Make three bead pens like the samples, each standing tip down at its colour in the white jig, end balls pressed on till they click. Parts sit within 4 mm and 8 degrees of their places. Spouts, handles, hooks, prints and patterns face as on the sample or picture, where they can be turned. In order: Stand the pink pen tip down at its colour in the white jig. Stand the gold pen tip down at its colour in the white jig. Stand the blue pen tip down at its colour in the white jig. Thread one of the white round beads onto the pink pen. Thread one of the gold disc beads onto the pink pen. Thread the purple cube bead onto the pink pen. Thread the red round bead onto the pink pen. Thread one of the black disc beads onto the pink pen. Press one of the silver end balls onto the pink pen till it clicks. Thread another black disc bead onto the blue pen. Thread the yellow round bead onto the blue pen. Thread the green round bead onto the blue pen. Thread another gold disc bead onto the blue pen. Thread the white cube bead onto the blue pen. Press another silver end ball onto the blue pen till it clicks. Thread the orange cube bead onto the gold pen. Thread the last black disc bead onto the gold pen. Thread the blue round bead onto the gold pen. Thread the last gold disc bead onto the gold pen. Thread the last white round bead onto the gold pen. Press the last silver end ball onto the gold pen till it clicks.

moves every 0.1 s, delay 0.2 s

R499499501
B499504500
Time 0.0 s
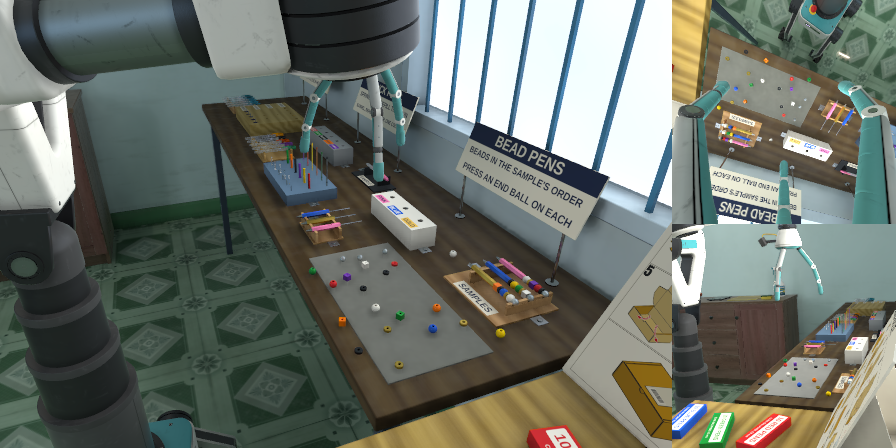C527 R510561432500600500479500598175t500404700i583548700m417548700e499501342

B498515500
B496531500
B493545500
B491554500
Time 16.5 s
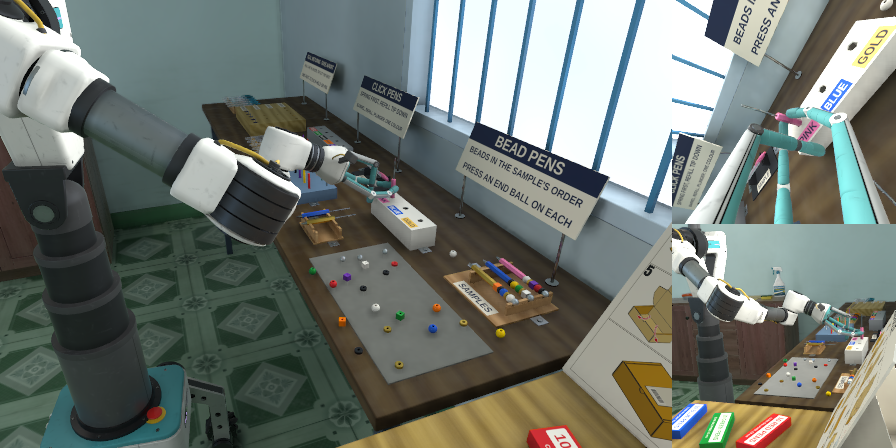C527 R533607506585542532461591486038t500553654i510505699m490505699e471564394

hold
hold
Ri502501499m498501499
hold
Ri502502499m498502499
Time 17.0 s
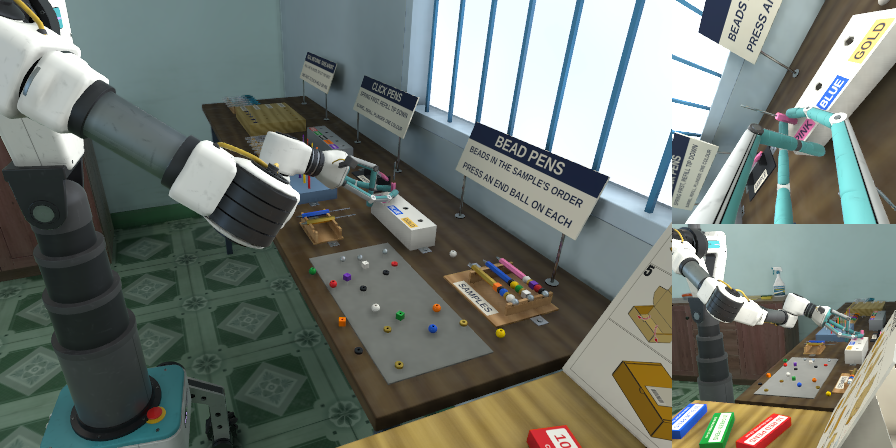C527 R533609506585542532460591486038t500553654i510505699m490505699e470565394

Ri504502500m496502500
Ri504503501m496503501
Ri502502501m498502501
Ri500501501m500501501
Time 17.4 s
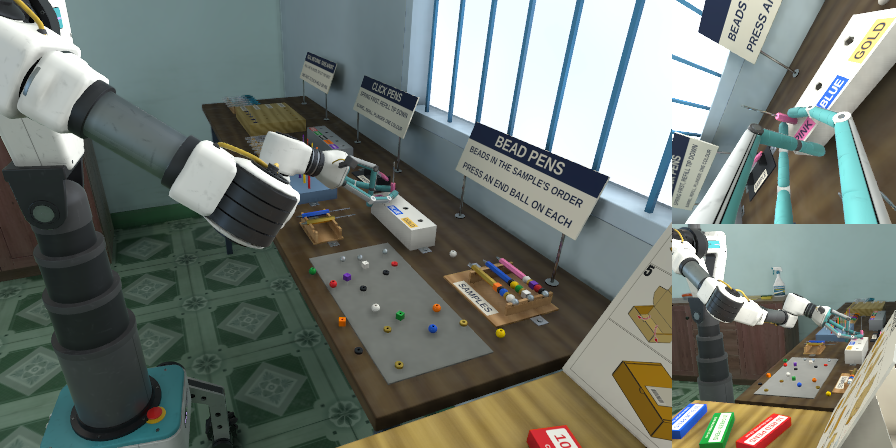C527 R533609507585542532460591486044t500553654i514507698m486507698e470565394

Rm500500501
Ri500500501m500500501
hold
hold
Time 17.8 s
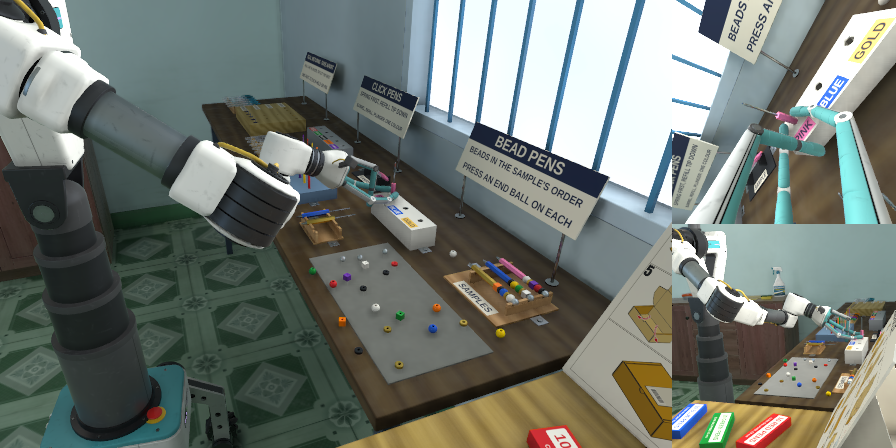C527 R533608507585542532460591486046t500553654i515509699m485509699e470565394

hold
R492496498
R484493494500500501500
R475490490500499504500
R472489486499498509500
R477491486498496515500
R484493488497495518500
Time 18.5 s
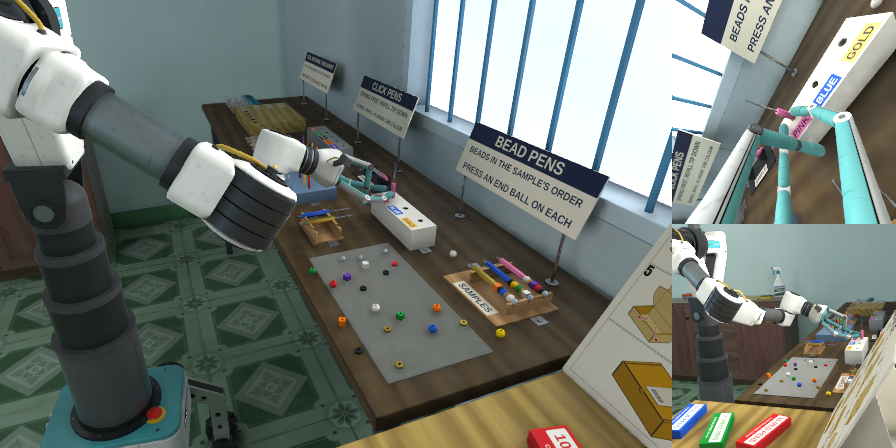C527 R529607505584543533459590486046t500553654i515509699m485509699e470565392

R488495489497494521500
R490496490497494522500
R490496490497494522500
R490497490497494522500
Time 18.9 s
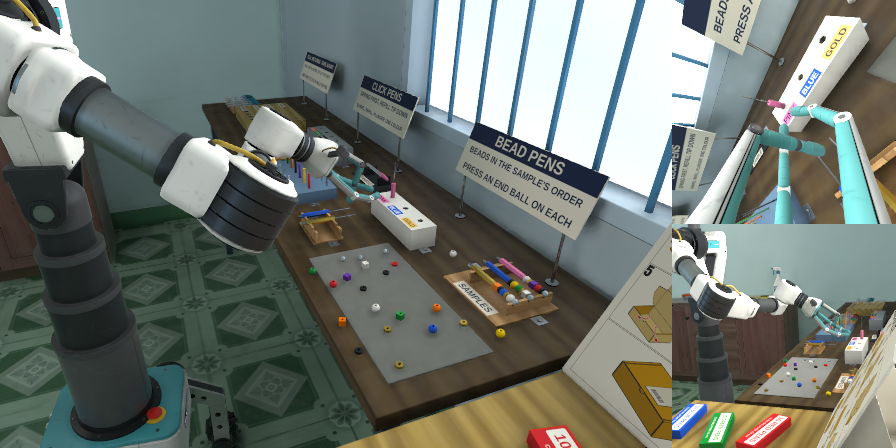C527 R521606500570562536441578481046t500553654i515509700m485509699e472558382

R490497490497494522500
R490497491497494522500
R491497490497494522500
R491497491497494522500
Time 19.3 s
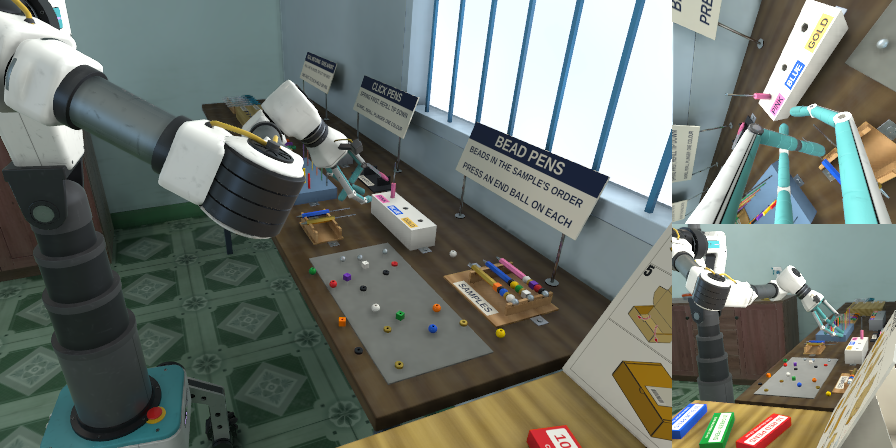C527 R517606497551577538426562475046t500553654i515509700m485509699e474552378

R491498490497494522500
R491498490497494522500
R491499491497495522500
R491498491497495522500
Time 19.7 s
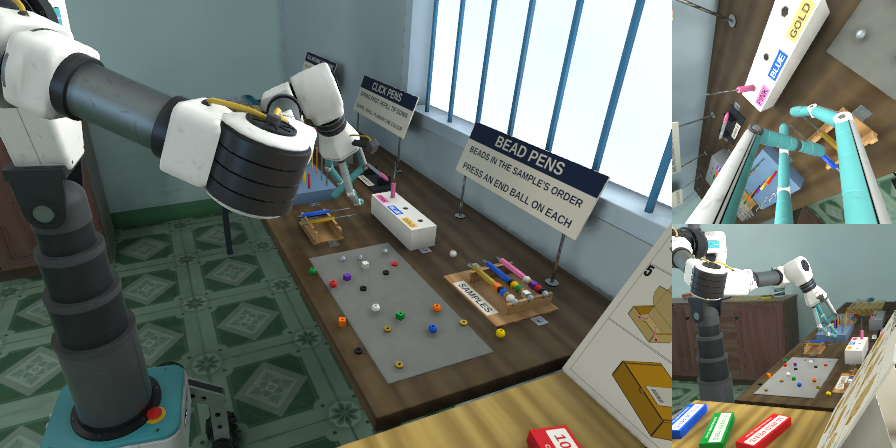C527 R512607493523589539413537466046t500553654i515509700m485509699e477542375

R491499491497494522500e506486506
R491499491497494522500
R491500491497494522500
R491499492497494522500
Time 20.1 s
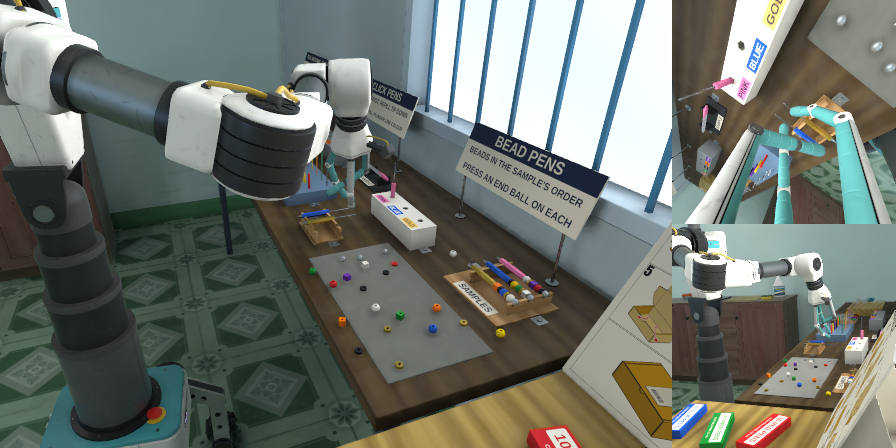C527 R508607490500593537409516461046t500553654i515509700m485509699e479538376

R490500491497494522500
R490500492497494522500
R490502492497494521500
R490503493498494520500
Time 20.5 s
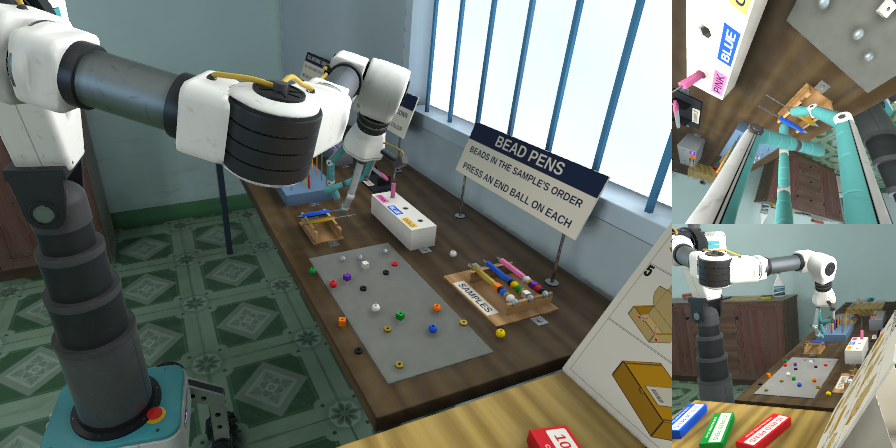C527 R504607486473590533412491454046t500553654i515509700m485509699e480537380

R491508498498495516500
R492513502499497512500
R493515506499498507500
R494513506e499505513
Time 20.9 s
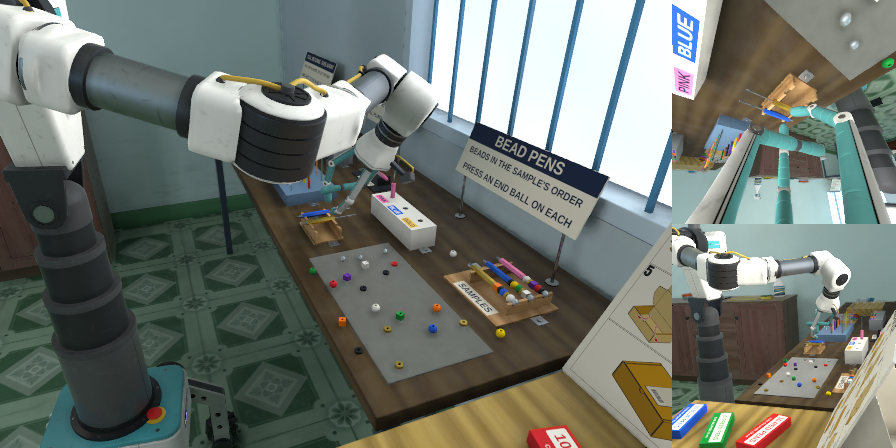C527 R499608483450582529420469449046t500553654i515509700m485509699e481539388

R496509505
R497505504
R498503503
hold
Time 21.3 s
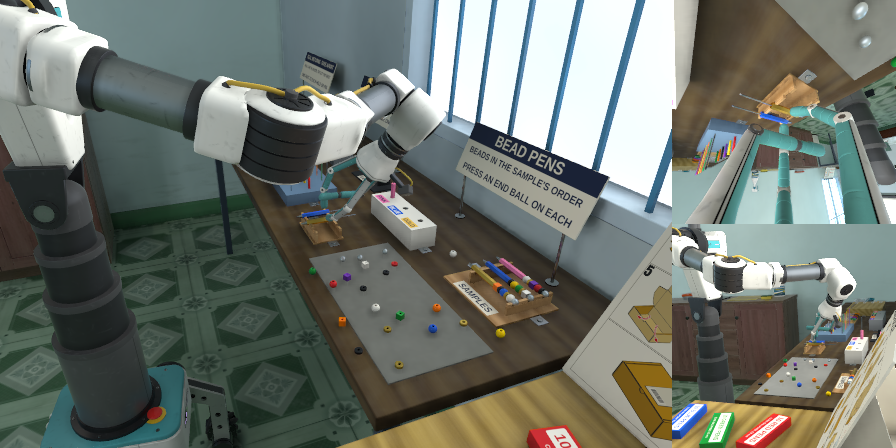C527 R497613485444578527423463448046t500553654i515509700m485509699e481541393

hold
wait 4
R499502502
R499505503
R498509505
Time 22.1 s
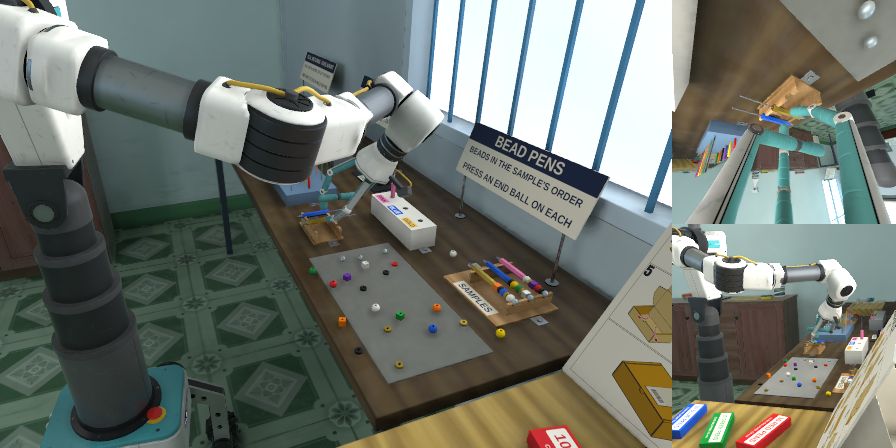C527 R497614486444578527423464448046t500553654i515509700m485509699e481542394

R497511507
R497511507
R497509506
hold
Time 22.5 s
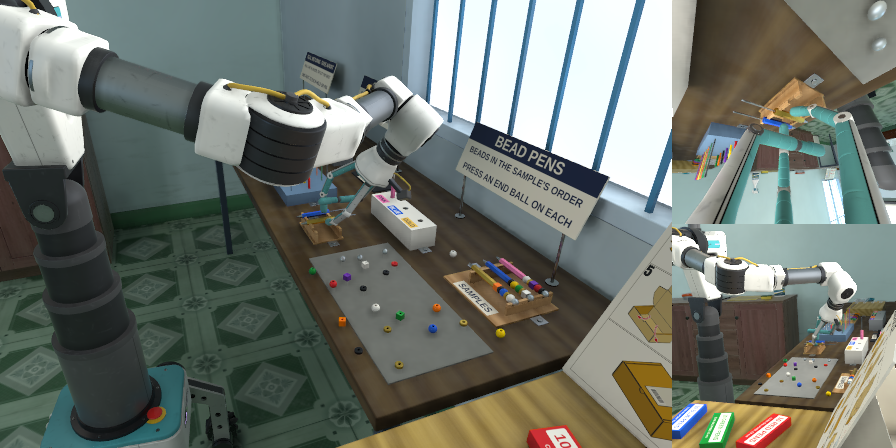C527 R497616487444578527423463448046t500553654i515509699m485509699e480543396

R498502502
hold
hold
hold
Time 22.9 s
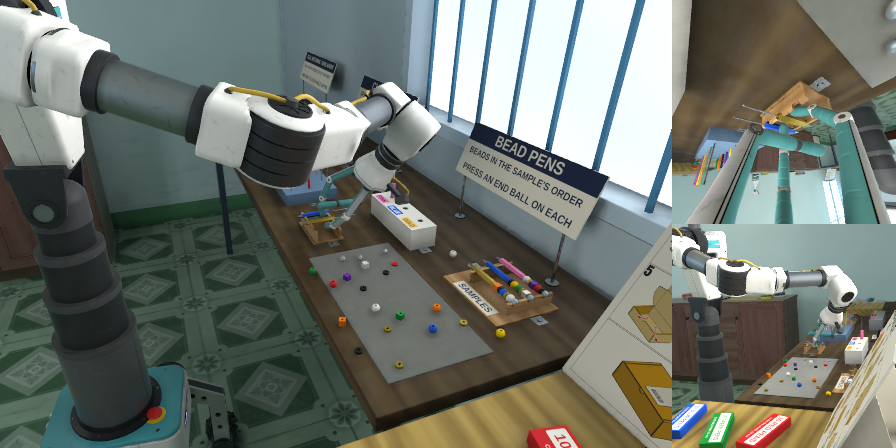C527 R496619488444578527423464448046t500553654i515509699m485509699e480545397

Ri496498500m503498500
Ri495497498m505497498
Ri494497498m505497498
Ri495497499m505497499
hold
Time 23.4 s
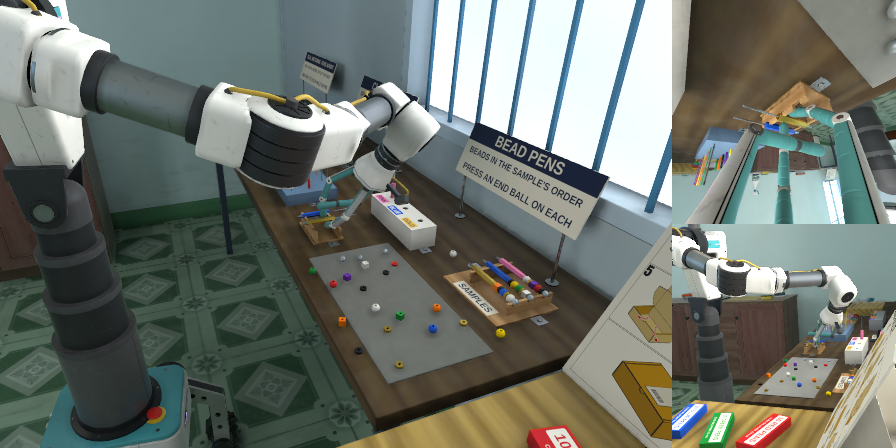C527 R496619488444578527423464448040t500553654i511506698m489506698e480545397

Ri495498499m504499499
Ri493498498m506499499
Ri493499498
Ri493499498
Ri492500498
hold
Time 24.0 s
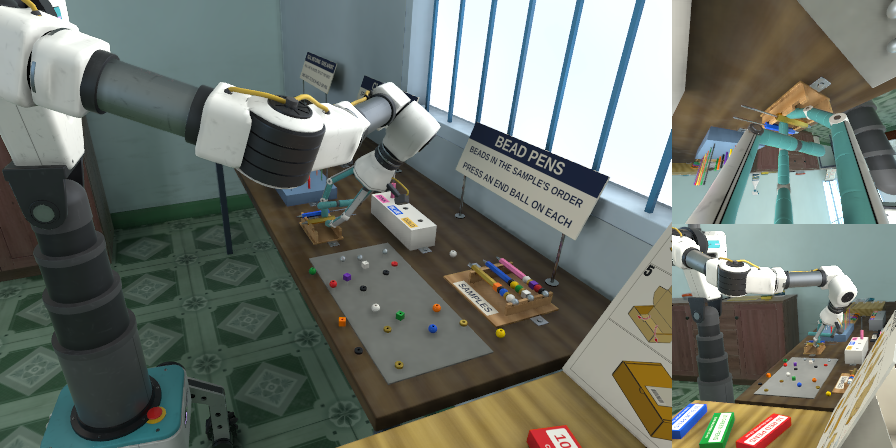C527 R496619488444578527423464448037t500553654i509505699m490505699e480545397

hold
R499491500
R500483498500501499500
R504475496500502495500
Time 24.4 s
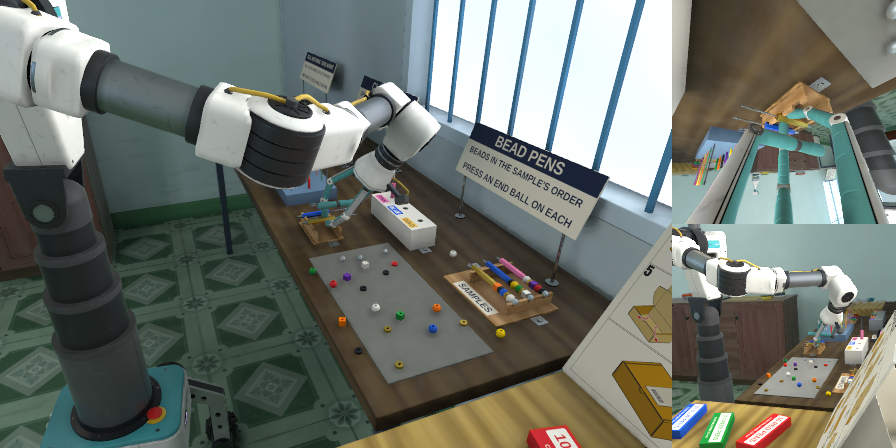C527 R496619488444578527423463448037t500553654i509505699m490505699e480545397

R507472494501503490500e504482475
R511476494502504484500
R513482493502505481500
R513487493502505479500
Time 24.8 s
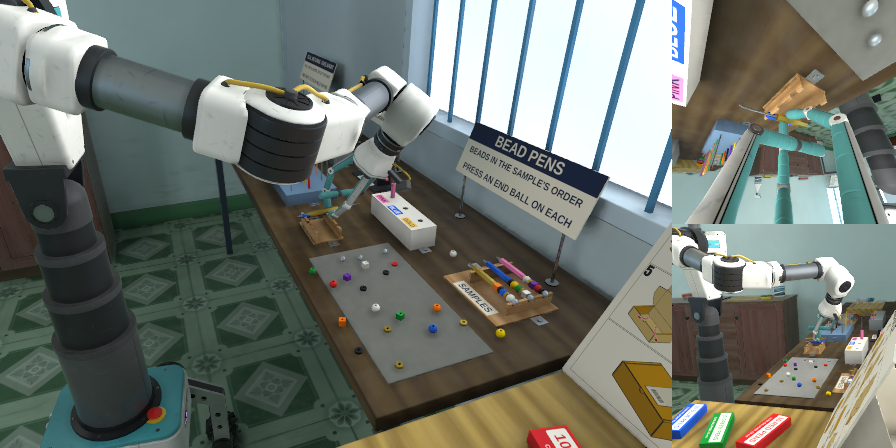C527 R499611487451582529419470450037t500553654i509505699m489505699e481541392

R514488494503505479500
R514489494503505479500
R513490494503506479500
R514490494503506478500
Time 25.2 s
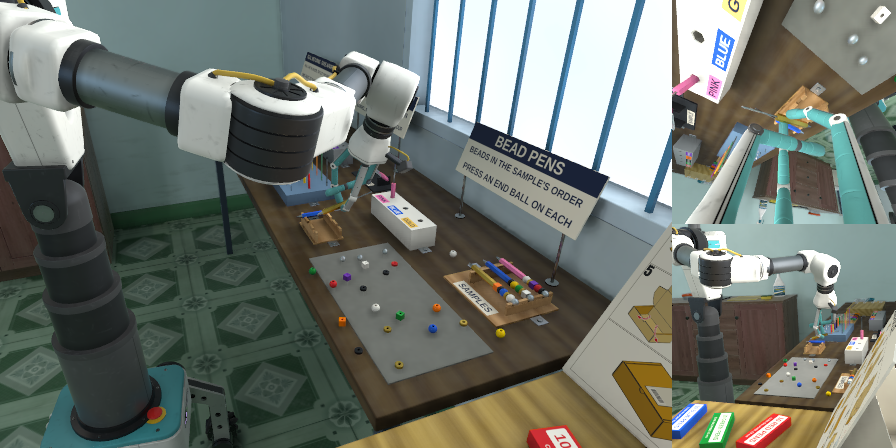C527 R506607484478591534411495455037t500553654i509505699m489505699e480536378

R513490494503506478500
R513491494502506478500
R513491494502506479500e493500480
R514491495503505479500
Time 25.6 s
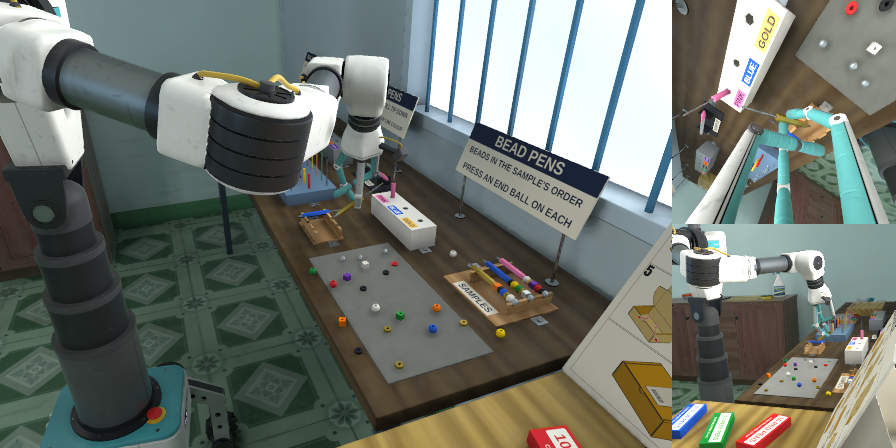C527 R513604482505593537410520462037t500553654i509505699m489505699e477535369

R514491495503505479500
R514492495503505478500
R514492495503506478500
R514493495503506478500
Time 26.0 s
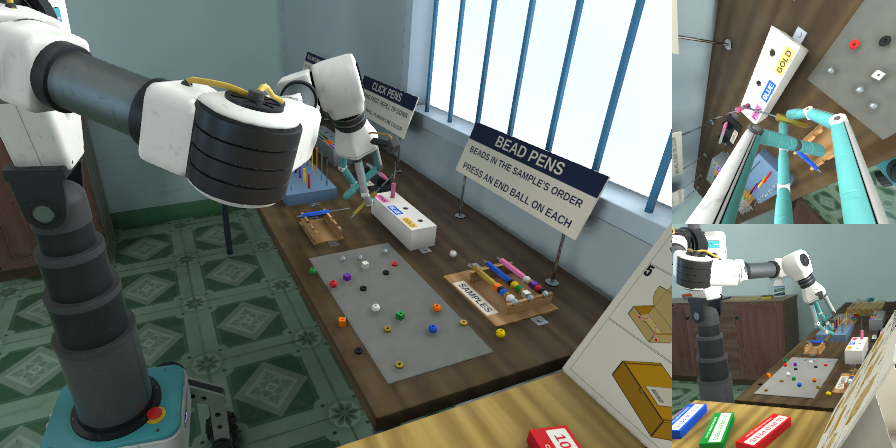C527 R520602480527588538415541467037t500553654i509505699m489505699e475536365

R514493495503506478500
R515493495502506478500
R515493495502506478500
R515493495503506478500
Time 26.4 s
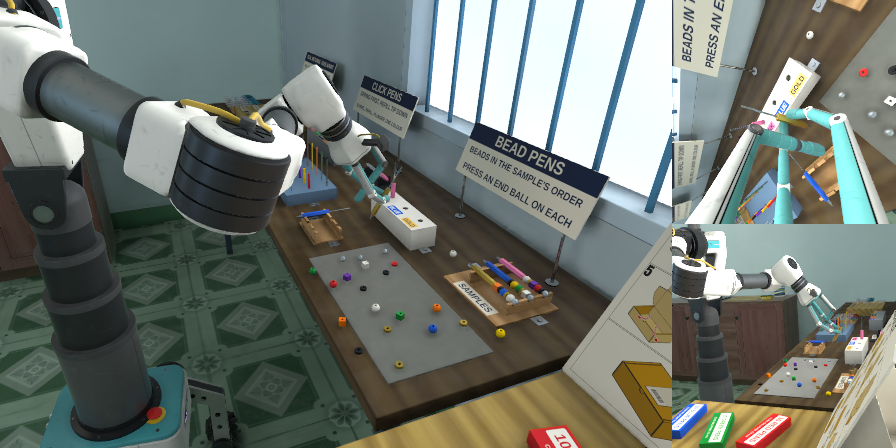C527 R527599478552577538426563475038t500553654i509505699m489505699e472542361

R515493495503505478500
R515494495503505478500
R516495497502505479500
R517498500502504483500
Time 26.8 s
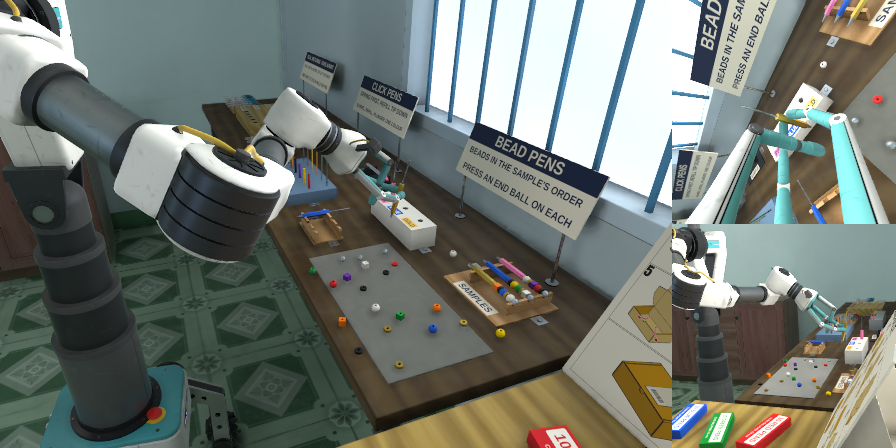C527 R534596475572560535443580481038t500553654i509506699m489505699e469549360

R519502503501503488500
R517504504501502493500
R514504505
R509503504500501498500
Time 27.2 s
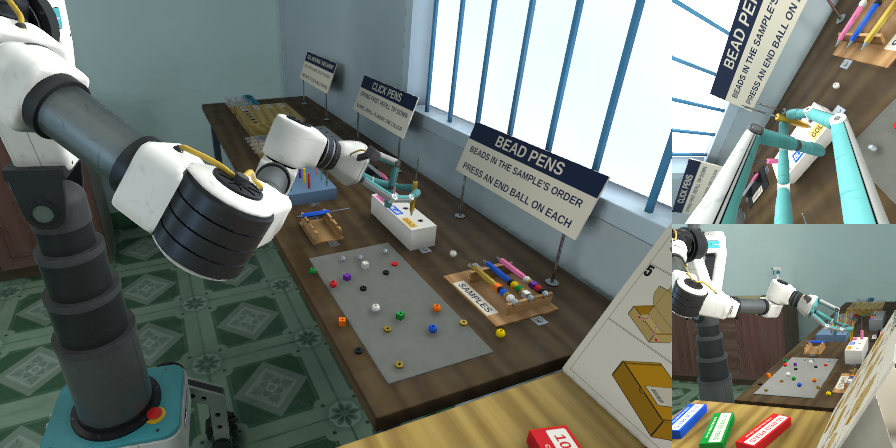C527 R541595475583544532458590485038t500553654i509506699m489505699e466555362

R506502503
R502501502500500499500
hold
hold
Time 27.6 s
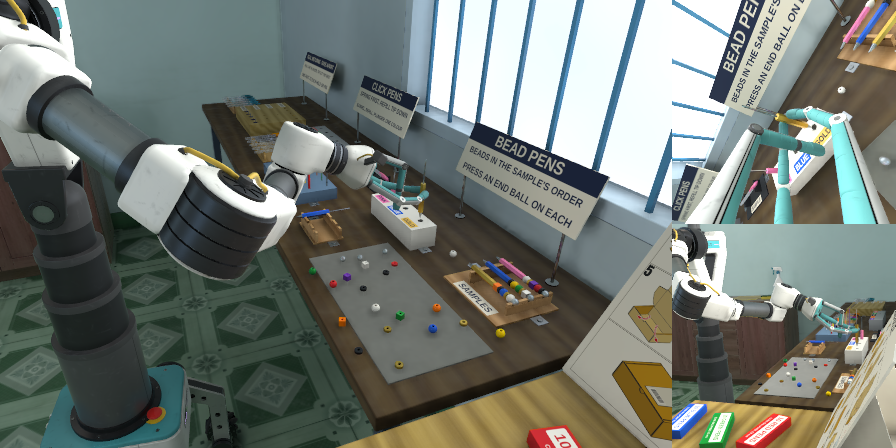C527 R545596476585542532460591485038t500553654i509506699m489505699e467557365

hold
hold
hold
R499498501
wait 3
R499503500499500500500
R498508500
R498514500
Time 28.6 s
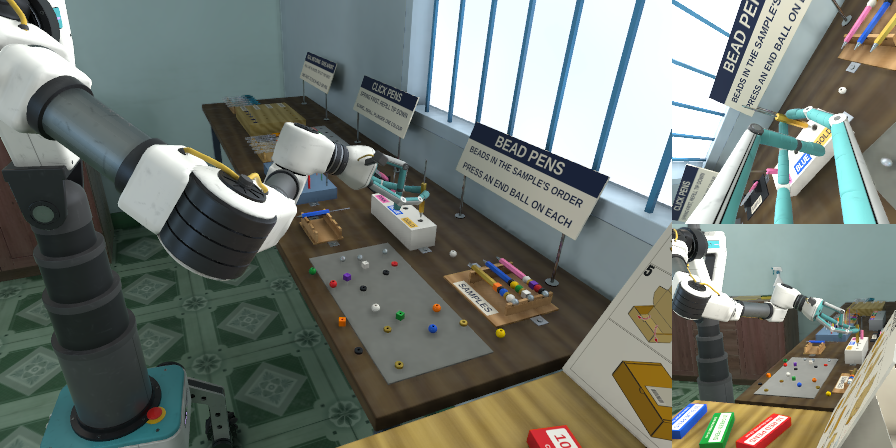C527 R545596476585542532461591485038t500553654i509506699m489505699e467557365

R498517500
R499519500
R499520500
R499519501
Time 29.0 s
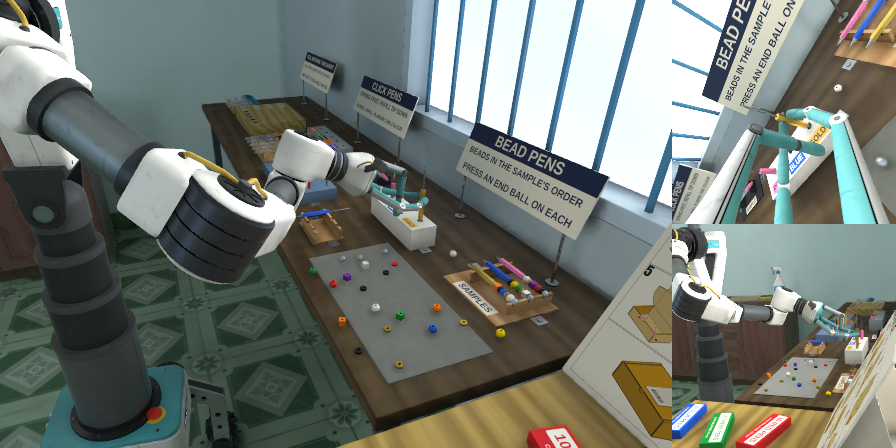C527 R545601476585542532460591485038t500553654i509506699m489505699e466559365

R498515501
R499508501
hold
R499500501
